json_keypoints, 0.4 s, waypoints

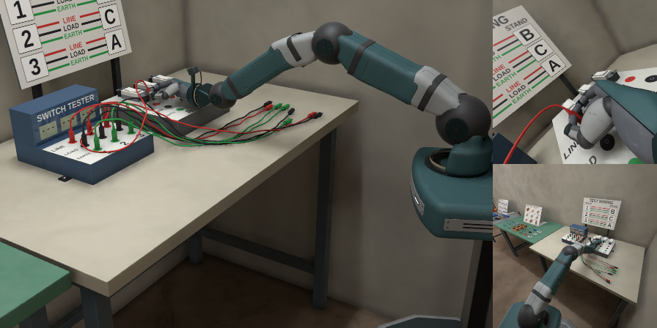R 854 -318 85, 96 23 -19, 23 -97 0, 1, tips 18 35 106, 18 57 108, 7 46 62. Base. Camera 374 1338 667, 11 -90 -43, -99 -12 -1
{"arm": {"points": [739.4, -344.8, 107.5, 851.6, -307.2, 84.6, 856.5, -328.0, 84.6], "thumb": [18.2, 34.7, 105.6], "index": [18.5, 56.6, 107.6], "middle": [6.6, 45.8, 62.2]}, "base": [0.0, 0.0, 0.000]}

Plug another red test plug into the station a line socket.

{"arm": {"points": [730.5, -345.5, 102.9, 842.9, -308.5, 80.2, 847.5, -328.0, 80.1], "thumb": [19.2, 41.0, 102.6], "index": [19.4, 49.3, 102.8], "middle": [6.6, 45.3, 61.8]}}
